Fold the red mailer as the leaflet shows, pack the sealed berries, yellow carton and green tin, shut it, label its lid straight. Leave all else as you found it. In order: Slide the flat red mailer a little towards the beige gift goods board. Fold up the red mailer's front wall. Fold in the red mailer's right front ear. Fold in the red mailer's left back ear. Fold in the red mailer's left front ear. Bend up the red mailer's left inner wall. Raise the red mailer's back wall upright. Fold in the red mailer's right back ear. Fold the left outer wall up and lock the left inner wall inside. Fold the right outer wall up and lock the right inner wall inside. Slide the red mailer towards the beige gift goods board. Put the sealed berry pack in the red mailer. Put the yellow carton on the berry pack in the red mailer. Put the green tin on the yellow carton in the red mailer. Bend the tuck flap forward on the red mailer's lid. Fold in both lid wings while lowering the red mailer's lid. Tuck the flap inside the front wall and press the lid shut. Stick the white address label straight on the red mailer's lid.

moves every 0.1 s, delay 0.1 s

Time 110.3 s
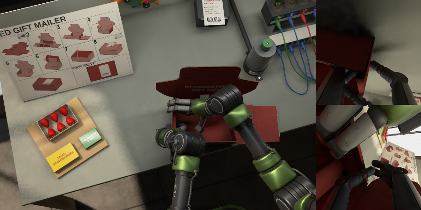C572 R510819350416552514448415508000t500505636i512516647m488516646e593779272 L510831336516588544402517500009t500512643i512487646m488486646e505784228

Li500497500
Rt500451513 Lt500503501i500496500m500498500
Rt500453513 Lt500504501m500498500
Lt500504502
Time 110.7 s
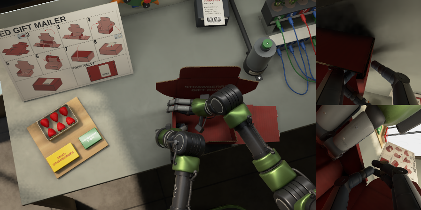C572 R510818350416552514448415507000t500503637i512516647m488516646e593779272 L510831336516588544402518500016t500516644i512483646m488483646e505784228

Lt500504502
Li500499500
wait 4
L499502503
L498503504
Rt500453512 L498503505
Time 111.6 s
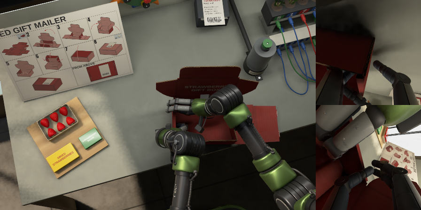C572 R510818350416552514448415507000t500503637i512516647m488516646e593779272 L510831336516588544402518500021t500520646i512481646m488482646e505784228

hold
hold
hold
R501522500
R502525500
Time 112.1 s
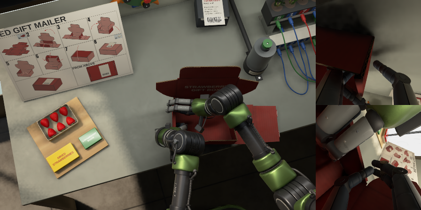C572 R510818350416552514448415507000t500503637i512516647m488516646e593779272 L510832337516588544402518500021t500520646i512481646m488482646e505784228

R502527500
R502529500t500451513 L499502502
Rt500452513
R502528500
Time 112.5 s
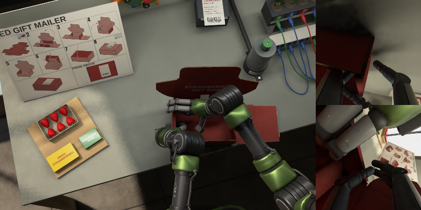C572 R510819350416552515449414507000t500505636i512516647m488516646e593779272 L510831336516588544402518500021t500520646i512481646m488482646e505784228

hold
hold
R499503503500500500500t500447515i500497500m500497500
hold
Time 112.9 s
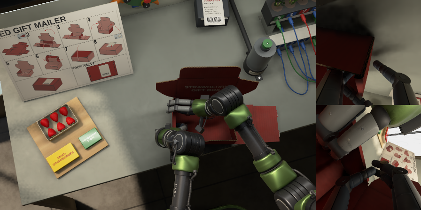C572 R510819350416552515449414507000t500507635i512516647m488516646e594779272 L510832336516588544402518500021t500520646i512481646m488482646e505784228

Rt500448514
Rt500454510
hold
hold
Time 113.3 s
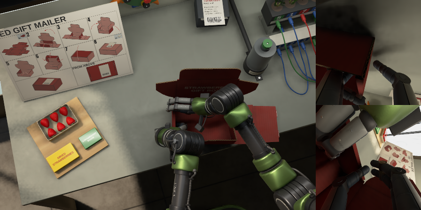C572 R509816351415551515449414507002t500494643i512513647m488513646e593780272 L510832337516588544402518500021t500520646i512481646m488482646e505784228

R501515501
R502506501498500499500t500457506i500503500m500503500
R503486500497500498500
R511471500496499497500 Lt500504500i500496501m500495501
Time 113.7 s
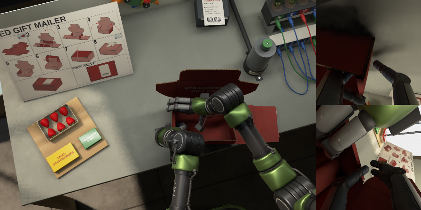C572 R509816351415551515449414507005t500492644i512513647m488513646e593779272 L510832337516588544402518500021t500520646i512481646m488482646e505784228

R528466500
R546470499t500476501 L501491500t500506500i500494500m500494500
R560477498t500491499 L501473499
R567483498t500521498 L501458498t500506500i500494500m500495500
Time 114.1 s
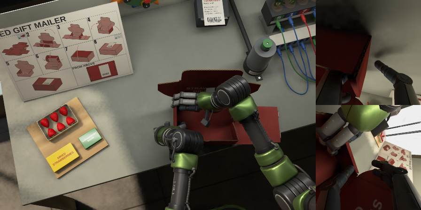C572 R516807352417554512447416510045t500454649i512516647m488516646e595780273 L509832338516589544402518500030t500524646i512478647m488477647e505784228

R571490499t500528497 L501452496t500504500
R571495500t500525497 L504459497500504501500t500505500i500494500m500495500
R569497501 L511471501501510502500i500496500
R563500500500500499500t500504499i500502500m500502500 L518483506502516503500t500505500i500495500m500495500
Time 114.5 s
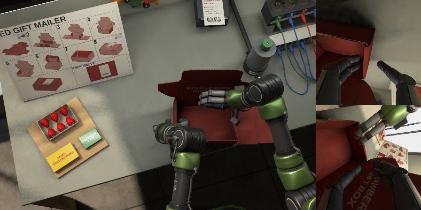C572 R538802351417554512447416509022t500477647i512516647m488516646e602782268 L510818337516588544402518501041t500530646i512472647m488472647e505784229

R555505498501500497500 L522490509502519503500
R547511497501499495500t500497499i500504500m500504500 L523495509502520503500t500505500i500495500m500495500
R541516496501499492500 L522499508501521503500
R537519495501498490500t500495500i500505500m500505500 L522504507500522503500t500505500i500495500m500495500
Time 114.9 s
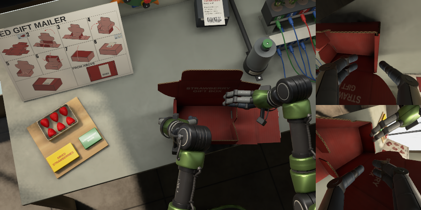C572 R557803351418556512445417509020t500481646i512518647m488518646e607783264 L516813339521588542403514520051t500534646i512467647m488467647e506784231

R536521494501498489500 L523511507499525504500i500496500m500496500
R536521494501497489500t500495500i500505500m500505500 L524520508497528506500t500505500i500494500m500494500
R536522493500497488500m500504500 L524531508495532508500t500504500i500496500m500496500
R535521493500497488500t500495500i500505500m500505500 L522538508494532509500t500505500i500495500m500495500
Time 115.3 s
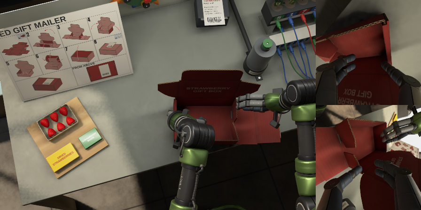C572 R570810349424564511436423507030t500476646i512523647m488523647e609783261 L524816342527590534411510545061t500539646i512462647m488462647e506783233

R535521493499498488500i500504500m500504500 L518543506494530509500i500497500m500497500
R534520493499498489500t500495500i500506500m500506500 L513541504496524507500
R533519492498498489500t500496500i500504500m500504500 L507534501497515504500
R532519492498497489500t500494500i500505500m500505500 L503526500
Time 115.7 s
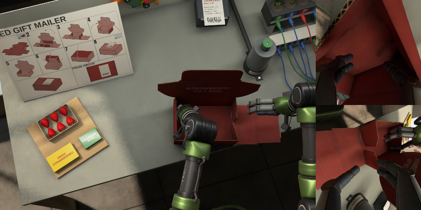C572 R583818347434574508426433505042t500470646i512529647m488529647e610784259 L531831344527595517433506574070t500544646i512458647m488458647e508782238

R531518491498497489500t500496500 L501519499
R533519491497497488500t500495500i500505500m500505500 L500514499
R536521492497497487500t500497500
R533520494497497488500
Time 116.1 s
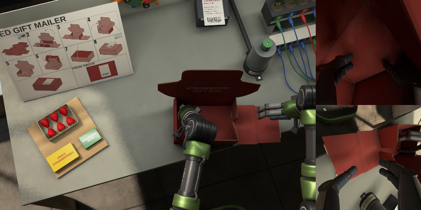C572 R592823344442581504419442504051t500465646i512533647m488533647e610784258 L531835344526595517435504576069t500543645i512457646m488457647e508782238

R522514497 L500513498
Lt500502501
Lt500503501
R500500500
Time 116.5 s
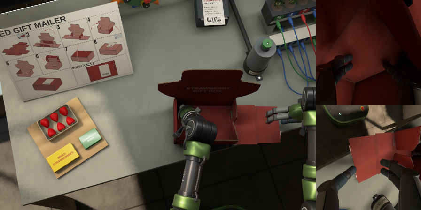C572 R601829342450587501413450504055t500464646i512535647m488535647e610784258 L531835345526595517435504576068t500542645i512457646m488457647e508782238

Lt500504501i500500501
R499501500
R499508499501501500500
R499515497 Lt500505502
R499515497 Li500500502
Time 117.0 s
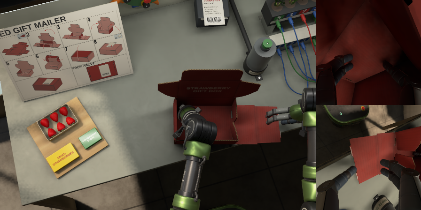C572 R601830342450587501413450504055t500464646i512535647m488535647e610784257 L531835345525595517435504576068t500542645i512457646m488457647e508782238

R499509498
R496504500 Lt500506501
R492503500
R489503500
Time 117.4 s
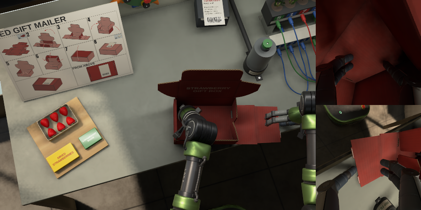C572 R601832341451587502413451504054t500465645i512535647m488535647e610784256 L531835344525595517435504576069t500543646i512458647m488457647e508782238

R489503500t500498501 Lt500506501
R491502500
Rt500499501
R494499500 Lt500506500i500498501
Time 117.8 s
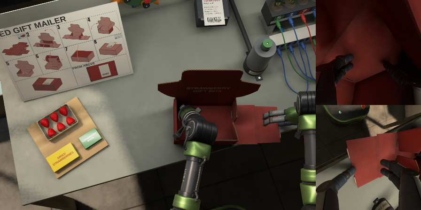C572 R598832341452587502413451504057t500462646i512535647m488535647e610784256 L531835344525595517435504576069t500544646i512458647m488457647e508782238

R495493500 Lt500506500
R494484500500501503500t500502500 Li500497501
R493476501500502505500
R490472501500504506500t500506499
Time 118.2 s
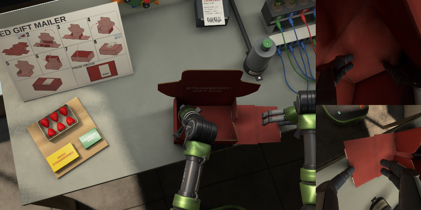C572 R597829341451587503413451504060t500458646i512535647m488535647e610784256 L531835344526595517435504576069t500543645i512458647m488457647e508782238

R486471501500506508500t500508499
R481474501500507509500t500510499 Lt500507501i500497501
R476477501500508510500t500511499
R471482501501508512500t500513499
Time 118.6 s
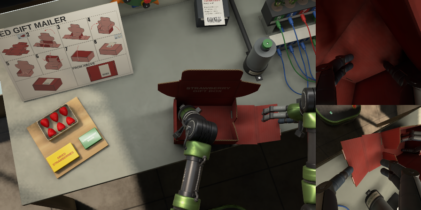C572 R594819342445583507417445509063t500456645i512535647m488535647e610784256 L531835344525595517435504576069t500544645i512458647m488457647e508782239

R467486501501508513500t500515499 Li500495501
R465493501502508514500t500515500 Lt500505500
R465500502501507513500t500506501i500497500m500497500 Li500493500
R472504500501505510500
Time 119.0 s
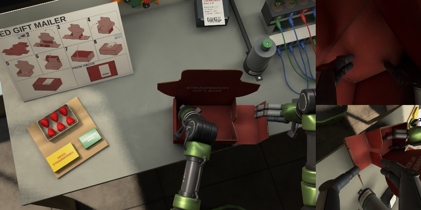C572 R585814342437576514425436515045t500474643i512535647m488535647e610784255 L531835344526595517435504576070t500545646i512459647m488457647e508782239

R480506498501503507500t500495502i500497500m500497500 Li500493501
R486508496501501505500t500497502m500499500 Lt500505501
R488509494500500504500t500502501i500496499m500496499 Li500493501
R489511494500500504500t500505500i500492499m500493499
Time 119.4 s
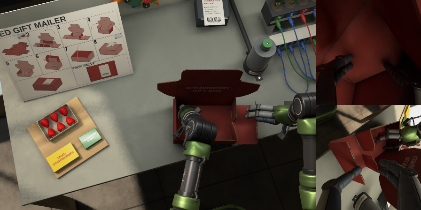C572 R578815341432571517431430516037t500478644i512532647m488532646e610784252 L531835345526595517435504576069t500544645i512458646m488457647e508782238

R490512494500500504500t500506499i500492499m500491499
R492513495501500504500t500507498i500491498m500491498
R494515496501499503500t500506499i500493499m500493499 Li500493501
R496516497500498502500t500505499i500493499m500493499 Lt500506501
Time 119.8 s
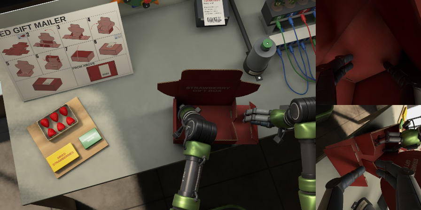C572 R575818339429568517433427516020t500486642i512523645m488523645e610785249 L531835345525595517435504576069t500544645i512458646m488457647e508782238

R497517498500496500500
R498518499499495497500t500502500i500495499m500495499 Li500492501
R498517501499495493500t500501501i500497500m500497500
R497515502498495489500t500502501i500496500m500496500
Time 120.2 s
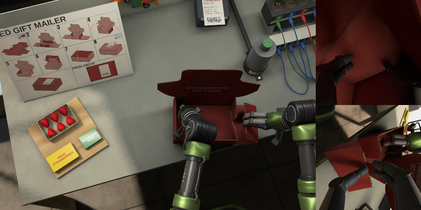C572 R574824338429569514433427513008t500492641i512517644m488517644e610785248 L531835345525595518435503576069t500544646i512458646m488457647e508782238

R496514501498494485500
R497515501498493481500t500502500i500496499m500496499
R498516500498492478500t500502500i500495499m500496499 Li500491501
R506512501498493481500t500501500
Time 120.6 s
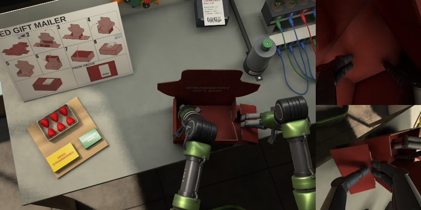C572 R574829338441580508421440510001t500495641i512514644m488513644e609784252 L531835345525595517435503576069t500544646i512458646m488457647e508782238

R515508500498495485500t500500501i500497500m500499501
R521503500499498493500t500497502i500495499m500501502 Lt500507500
R522500499500500499500t500490503i500494498m500505502 Li500491501
R520500499500501503500t500485504i500492498m500507502
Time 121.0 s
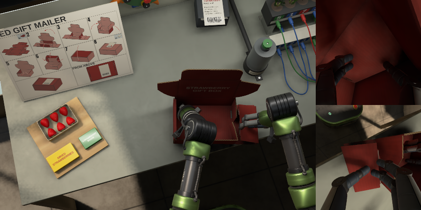C572 R577831338453588503412453506010t500494642i512529649m488512645e608784255 L531835345526595518435504576069t500543645i512457646m488457647e508782238

R518500499500501505500i500487497 L501513497498500499500
R516502499500501505500t500489502i500484496m500507501
R515504498501500505500i500479495m500506501
R515508497501500506500t500496500i500474494m500504500 Lt500508501
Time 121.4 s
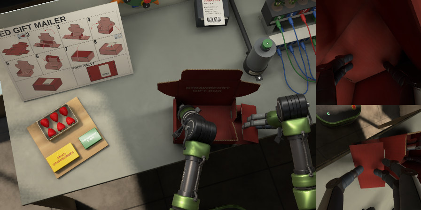C572 R582830338448585504415448507035t500479646i512541650m488520647e609784253 L531835345526595517435504576069t500544645i512457646m488457647e508782239

R515512496501500507500i500469493
R512513496i500463491
Ri500457489
Ri500451487
